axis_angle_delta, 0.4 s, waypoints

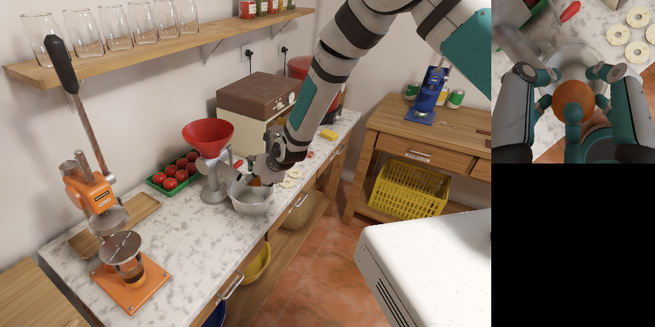R 617 272 1034, 57 19 -80, -61 -55 -56, 52, tips 0 -39 146, 39 -13 147, 26 33 150, 12 -17 93, -38 -14 150. Camera -75 423 1607, 80 -12 -59, -16 -99 -1

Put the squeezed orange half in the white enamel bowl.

position: 4.2 1.7 -5.5; rotation: 0.60 0.21 -0.77 0.9; gripper: 3.7; thumb: 0.0 0.0 0.0; index: 0.1 0.0 0.1; middle: -0.7 -0.8 -0.2; ring: 0.0 0.0 0.0; little: 0.9 0.5 -0.3
